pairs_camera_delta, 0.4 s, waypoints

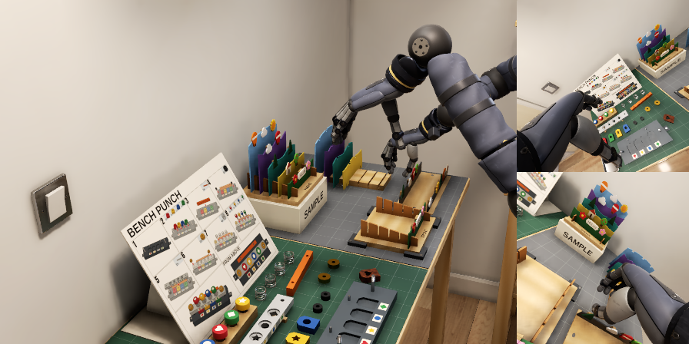R 389 -5 1853, -8 88 47, -90 -26 34, 25, tips 15 25 125, 21 63 126, 4 66 125, -12 65 122, -28 67 109. L 215 -63 1274, 4 90 43, 89 16 -42, 96, tips 15 12 123, 21 -106 124, 4 -106 125, -13 -107 122, -28 -104 102. Base. Camera 929, -4 -90 -43

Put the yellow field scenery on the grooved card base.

R: position x=-29 y=-29 z=+63 rotation rx=+1.5 ry=-2.0 rz=+1.7 grip=-12 thumb thumb_x=+0 thumb_y=+8 thumb_z=-1 index index_x=+0 index_y=-4 index_z=-1 middle middle_x=+0 middle_y=-5 middle_z=+0 ring ring_x=+0 ring_y=-4 ring_z=+0 little little_x=+0 little_y=-3 little_z=+0 | L: position x=+0 y=+0 z=+0 | base forward=+0 left=+0 turn_left=+0.0
